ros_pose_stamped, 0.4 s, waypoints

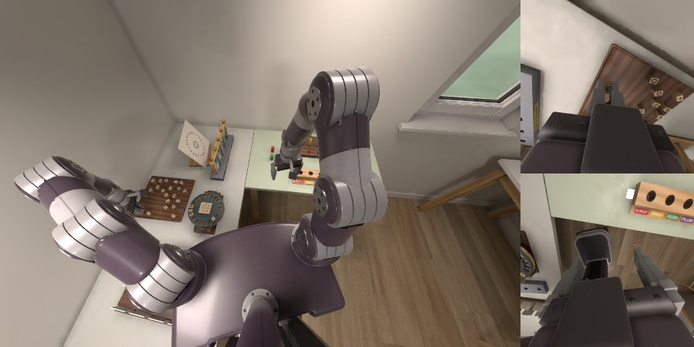R 358 -207 1009, 0 0 -100, 0 -100 0, 94. L 404 473 862, 1 1 -100, 100 -6 1, 12. Base. Camera 9 -13 1650, 50 -12 -86, -23 -97 0
right_pose: {position: {x: 0.3578, y: -0.2067, z: 1.0086}, orientation: {x: 1.000, y: 0.000, z: -0.001, w: 0.001}}
right_gripper: {position: 0.0940}
left_pose: {position: {x: 0.4039, y: 0.4731, z: 0.8623}, orientation: {x: -0.728, y: -0.685, z: -0.007, w: 0.002}}
left_gripper: {position: 0.0125}
base: {forward: 0.0000, left: 0.0000, turn_left: 0.000}

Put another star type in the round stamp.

right_pose: {position: {x: 0.3574, y: -0.2075, z: 1.0086}, orientation: {x: 1.000, y: 0.000, z: -0.001, w: 0.000}}
left_pose: {position: {x: 0.3939, y: 0.3852, z: 0.9158}, orientation: {x: -0.687, y: -0.727, z: -0.002, w: 0.003}}
left_gripper: {position: 0.0005}
base: {forward: 0.0000, left: 0.0001, turn_left: -0.001}
